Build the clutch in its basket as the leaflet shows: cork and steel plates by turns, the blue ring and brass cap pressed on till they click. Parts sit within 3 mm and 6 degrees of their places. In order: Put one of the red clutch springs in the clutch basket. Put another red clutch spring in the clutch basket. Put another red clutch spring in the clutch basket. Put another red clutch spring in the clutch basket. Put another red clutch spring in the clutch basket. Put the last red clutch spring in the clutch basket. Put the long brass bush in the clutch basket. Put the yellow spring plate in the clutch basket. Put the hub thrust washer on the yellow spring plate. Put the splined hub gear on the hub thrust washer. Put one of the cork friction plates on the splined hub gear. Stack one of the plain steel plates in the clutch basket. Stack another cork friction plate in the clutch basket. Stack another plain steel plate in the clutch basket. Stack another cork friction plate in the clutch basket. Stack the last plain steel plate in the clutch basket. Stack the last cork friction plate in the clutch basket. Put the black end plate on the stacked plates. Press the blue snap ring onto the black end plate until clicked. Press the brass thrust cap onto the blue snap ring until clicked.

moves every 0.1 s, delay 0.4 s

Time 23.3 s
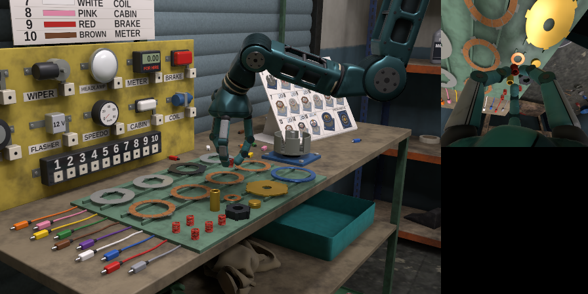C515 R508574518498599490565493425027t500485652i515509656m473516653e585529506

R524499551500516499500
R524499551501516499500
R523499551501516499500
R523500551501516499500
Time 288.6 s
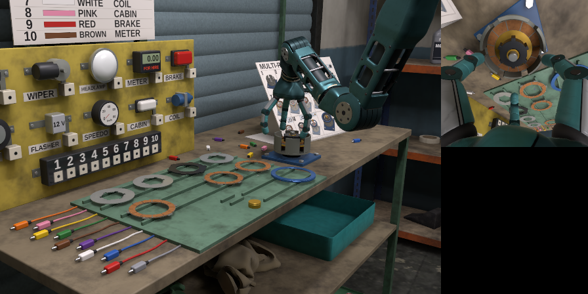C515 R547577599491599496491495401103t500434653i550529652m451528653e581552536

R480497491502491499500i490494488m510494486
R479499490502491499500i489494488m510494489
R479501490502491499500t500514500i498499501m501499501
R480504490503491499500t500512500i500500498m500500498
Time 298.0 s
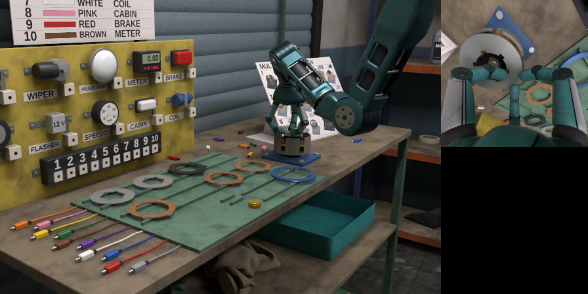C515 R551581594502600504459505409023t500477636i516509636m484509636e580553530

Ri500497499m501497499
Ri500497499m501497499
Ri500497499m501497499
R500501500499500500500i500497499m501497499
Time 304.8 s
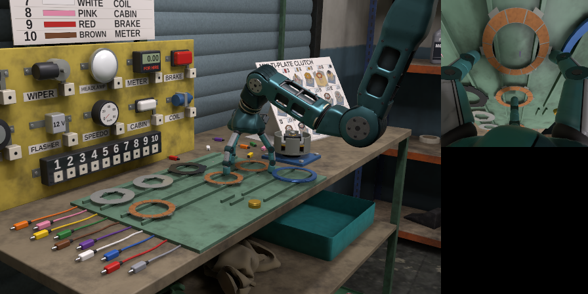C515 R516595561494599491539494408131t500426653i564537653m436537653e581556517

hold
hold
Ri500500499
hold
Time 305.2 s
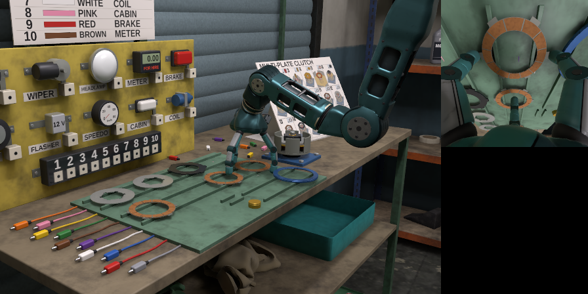C515 R518595562494599491539494408131t500426653i564537653m436537653e582557517

hold
Rt500505500i494497501
hold
Ri494497501
Rt500503499i494497500
hold
Rt500505500i494497501
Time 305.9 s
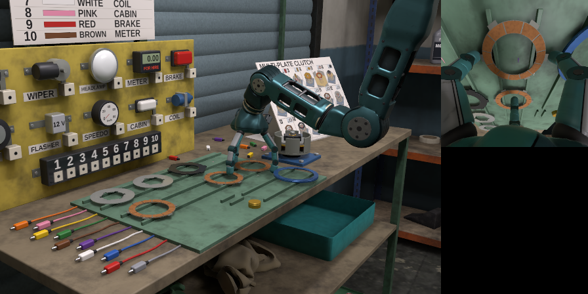C515 R518595563494599491539494408127t500429653i561535653m436537653e582557517

R500500500t500509501i495497501
Rt500512502
Rt500513502
hold
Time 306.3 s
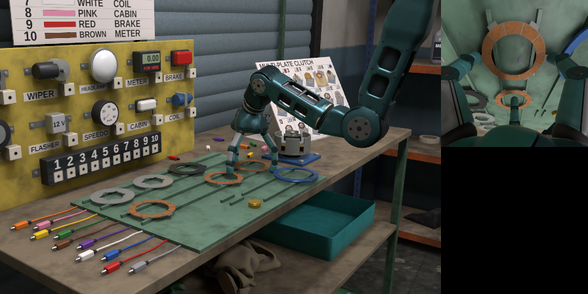C515 R518595563494599491539494408126t500429651i560534652m436537653e582557517

hold
R500496500
R500492500
R500486500
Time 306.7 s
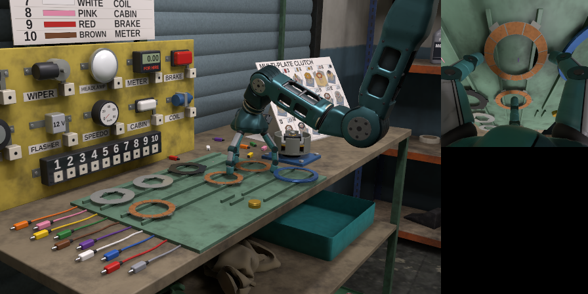C515 R518595563494599491539495408125t500434653i563536652m436537653e582557517

R501483501500501500500
R503478505500502500500
R507476510500504500500
R513475518500507500500
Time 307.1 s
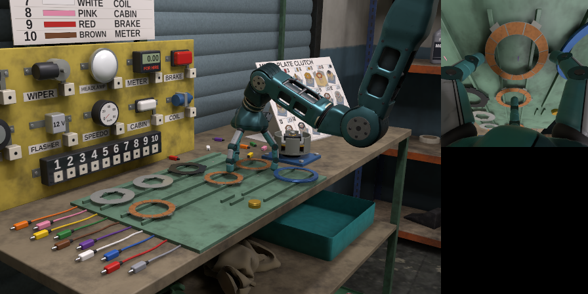C515 R518592563494599491539495408125t500434653i563537652m436537653e581556518

R519476524500510500500
R523477531500512500500
R526480534500514499500
R528484536500514499500
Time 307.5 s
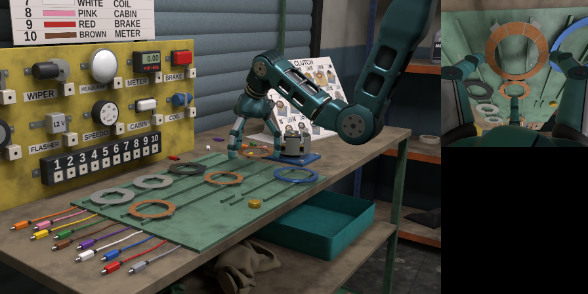C515 R521583567493599492534495406125t500434653i563537652m436537653e579555521

R528489536500514499500
R527494536500514500500
R527499535500514500500
R524502532500513499500
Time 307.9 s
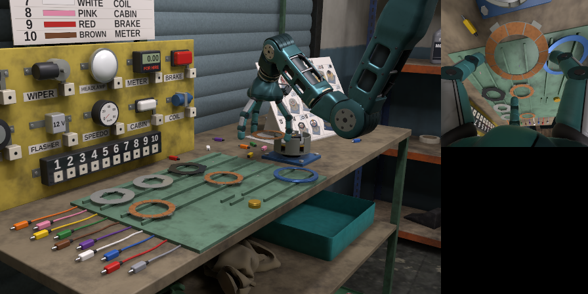C515 R532574580491599493515495401125t500434653i563537652m436537653e578553528

R521504527500511499500
R514505519501507500500
R509506512501504500500
R504505505
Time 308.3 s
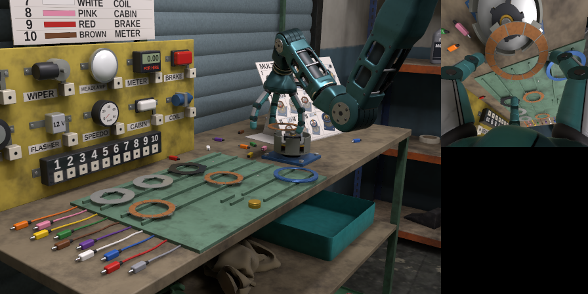C515 R542573593490599494498494400125t500434653i563537652m436537653e579552533

R502503502
R500502500
R500501500500501500500
hold
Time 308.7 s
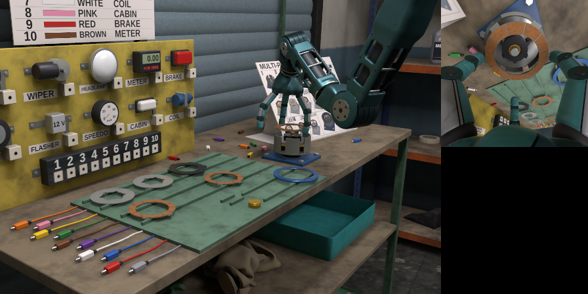C515 R547576600490599495488494401125t500434653i563537652m436537653e581551537

hold
hold
R500501501500503500500
R499503503500505501500
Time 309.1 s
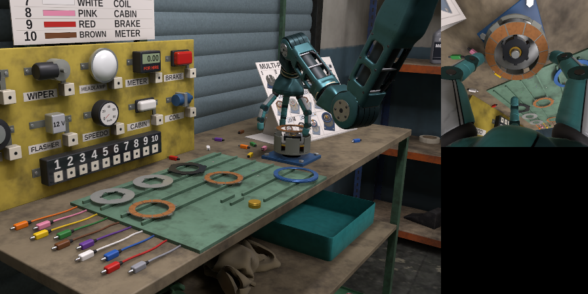C515 R547576600490599495488494401125t500434653i563537652m436537653e581551537

R499505503500504501500
R500507502
R501507500
R500506499
R500505499
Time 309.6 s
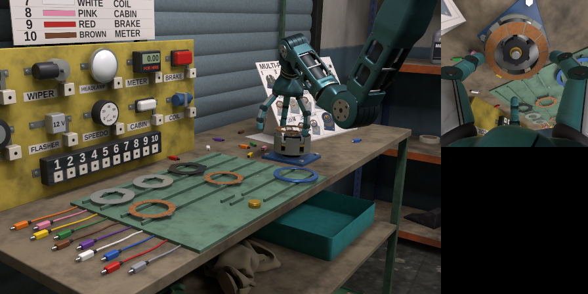C515 R547577601489599496483494402125t500434653i563537652m436537653e581551537

R500505500
R500506501
R500508500
R500508500
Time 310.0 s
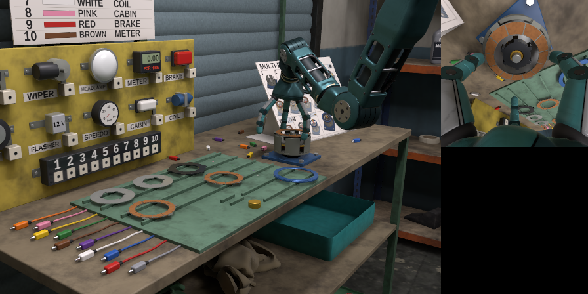C515 R547580601489599496483494402125t500434653i563537652m436537653e581552536

R500507500
R500504500
R500503499
hold
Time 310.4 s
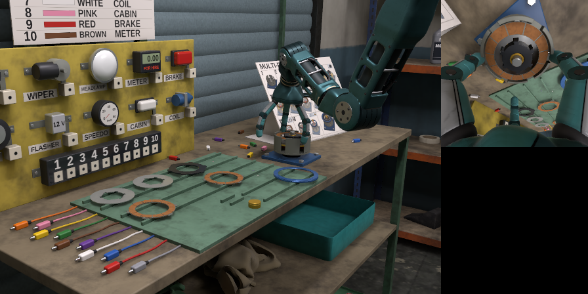C515 R547583601489599496483494402125t500434653i563537652m436537653e582552535

hold
hold
Rt500496500i498499502
Ri496498503
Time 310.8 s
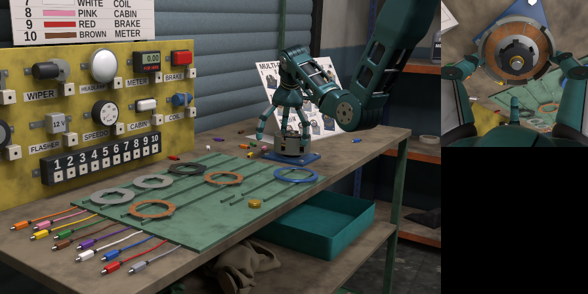C515 R547584601489599496483494402125t500435653i564537652m436537653e582552535

hold
Rt500498501i496498503
Ri498499502
Rt500497500i501500501
Rt500499500i505503499
Ri509505497
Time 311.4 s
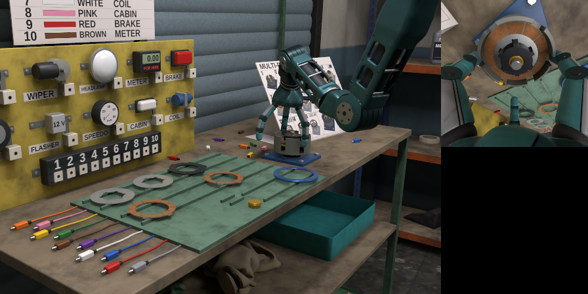C515 R547584601489599496483494402128t500430654i563536654m436537653e582552535

Rt500501500i511506496
Rt500499499i506504498
R500500500t500498499i502501500
Rt500497499
R500499500t500501500i496497501m501499500
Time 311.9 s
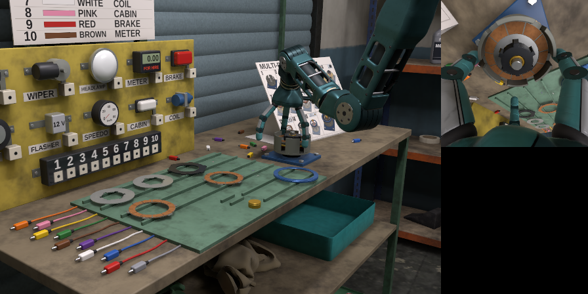C515 R547584601489599496483494402135t500429654i571541652m436537653e582552535

R500494500t500508500i491495501m506496500
R500487500t500509500i489494500m509495500
R500483500t500507500i491495500m509495500
R499482499t500504500i491495500m509495500
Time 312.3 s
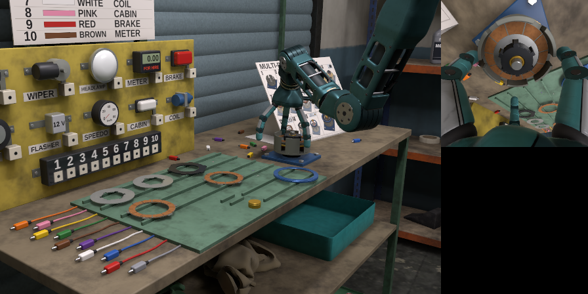C515 R547584601489599496483494402138t500427653i574542652m436537653e582552535

R495484496t500503500i491495500m509495500
R490487491500498500500t500504500i491495500m509495500
R482492484500497500500t500506500i491495500m510494500
R475495478501495500500t500507500i490494500m510494499
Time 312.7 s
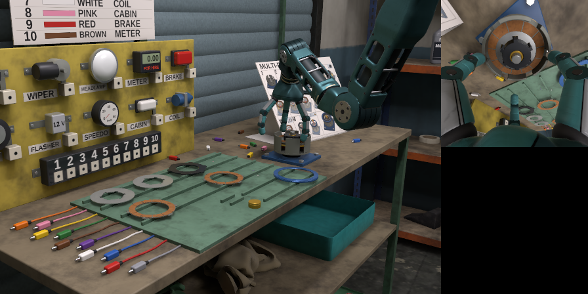C515 R547578601489599496483494402113t500436653i560535653m447531653e581551536

R469498472501494500500t500507500i490494500m510494494
R465501469501494500500t500507500i490494500m511494489
R464503467501494500500t500507499i490494495m511494485
R464504467501493500500t500509498i490494490m509495489
